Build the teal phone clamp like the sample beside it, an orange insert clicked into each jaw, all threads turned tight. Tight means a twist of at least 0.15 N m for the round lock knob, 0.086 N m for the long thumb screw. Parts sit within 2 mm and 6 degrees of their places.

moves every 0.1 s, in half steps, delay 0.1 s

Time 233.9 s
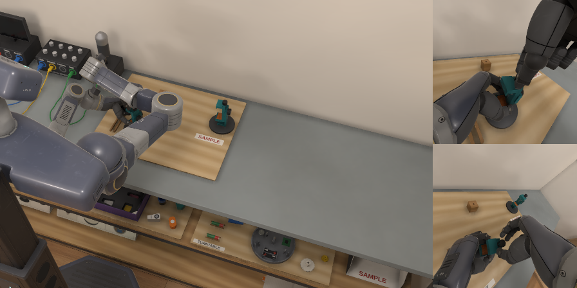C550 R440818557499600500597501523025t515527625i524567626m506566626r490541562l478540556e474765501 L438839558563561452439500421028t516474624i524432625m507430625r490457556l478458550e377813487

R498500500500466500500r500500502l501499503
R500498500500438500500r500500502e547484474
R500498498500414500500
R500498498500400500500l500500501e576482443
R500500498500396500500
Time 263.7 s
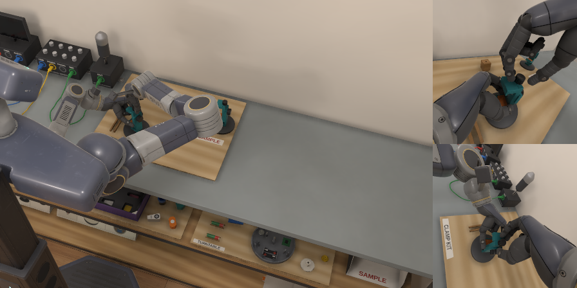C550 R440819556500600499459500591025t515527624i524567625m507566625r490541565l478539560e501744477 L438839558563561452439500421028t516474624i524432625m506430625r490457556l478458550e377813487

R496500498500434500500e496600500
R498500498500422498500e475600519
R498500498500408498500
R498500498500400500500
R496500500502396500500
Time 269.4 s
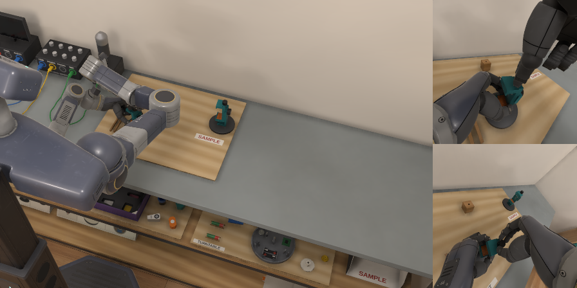C550 R440819556500600500599500514017t517530625i524560625m507562626r490543556l478542551e472763502 L438839558563561452439500421028t515474624i524432625m506430625r490457556l478458550e377813486

Rm500504500r500498504l500499504
Rt499499500i500503500r500499503l500499503
Rr500499506l501499505
Ri500501500l500500503
R498500498500488500500r500499504l500500503
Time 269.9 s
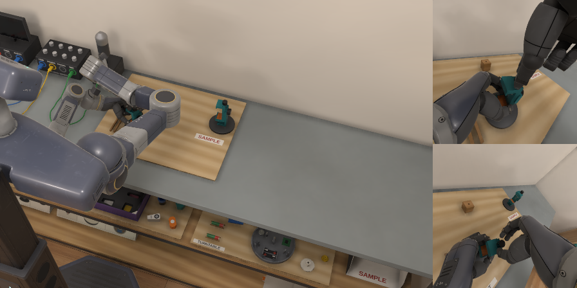C550 R440819556500600500599500515024t515527625i524566625m507567626r490541562l478540556e472763502 L438839558563561452439500421028t515474624i524432625m506430625r490457556l478458550e377813487

R498500498500462500500e527488487
R500498498500436500500r500500502l500500501
R500498498500416500500l501499502e562480461
R500500500500404500500
R500500498500402500500e573482439
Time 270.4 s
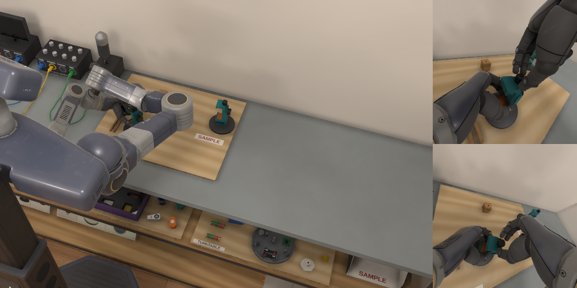C550 R440819556500600500577500564025t515527625i524566625m507567626r490540566l479539559e482760497 L438839558563561452439500421028t515474624i524432625m506430625r490457556l478458550e377813487

R498498498500402502500
R498498498500400502500e561484431
R498498498500406502500
R498498500500418502500e532480457
R498498500500426502500e521474471
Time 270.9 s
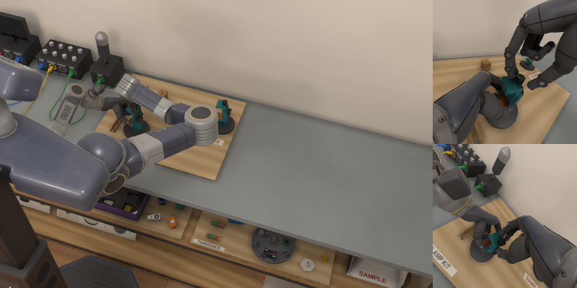C550 R440819556500600499503501600025t515527625i524566625m507567626r490540566l479539559e499755480 L438839558563561452439500421028t515474624i524432625m506430625r490457556l478458550e377813487

R500498502502432502500
R500498502502436500500
R498498500500436500500
R498500500500432500500
R498500500500428500500
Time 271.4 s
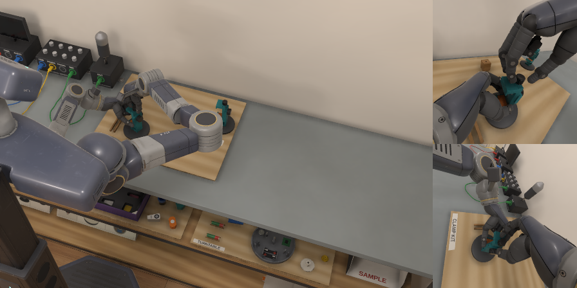C550 R441819556500600499436501577025t515527625i524566625m507567626r490540566l479539559e502756475 L438839558563561452439500421028t515474624i524432625m506430625r490457556l478458550e377813487

R498500498500418500500
R496500498500408500500
R496500498502404500500
R496500498502402500500e433496577
R498498500500412500500
